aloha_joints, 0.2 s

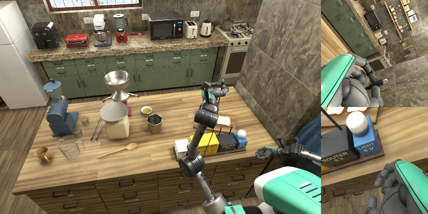R joints -10 101 23 135 97 -47 97, 423 -155 123, -5 78 -62, 82 -32 -48, 10, tips 17 29 106, 17 65 108, 7 44 74, -10 40 66, -21 39 59. L joints 125 24 -10 76 57 -106 113, 423 194 717, 42 -91 4, -87 -39 29, 1, tips 18 -35 106, 20 -56 107, 6 -46 63, -10 -44 56, -23 -42 51. Torso joints 233. Base. Camera -164 529 1170, 74 -9 -67, -14 -99 -1
[2.182, 0.418, -0.172, 1.331, 0.995, -1.843, 1.972, 0.01, 0.018, -0.035, 0.106, 0.020, -0.056, 0.107, 0.006, -0.046, 0.063, -0.010, -0.044, 0.056, -0.023, -0.042, 0.051, -0.180, 1.770, 0.396, 2.352, 1.686, -0.816, 1.691, 0.11, 0.017, 0.029, 0.106, 0.017, 0.065, 0.108, 0.007, 0.044, 0.074, -0.010, 0.040, 0.066, -0.021, 0.039, 0.059, 0.233, 0.000, 0.000, 0.000]

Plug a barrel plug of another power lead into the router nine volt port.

[2.180, 0.415, -0.175, 1.329, 0.993, -1.840, 1.972, 0.00, 0.019, -0.043, 0.102, 0.021, -0.047, 0.102, 0.006, -0.046, 0.063, -0.010, -0.044, 0.056, -0.023, -0.042, 0.051, -0.184, 1.772, 0.396, 2.346, 1.689, -0.813, 1.686, 0.11, 0.017, 0.029, 0.107, 0.017, 0.065, 0.108, 0.007, 0.044, 0.074, -0.010, 0.040, 0.066, -0.021, 0.039, 0.059, 0.233, 0.000, 0.000, 0.000]
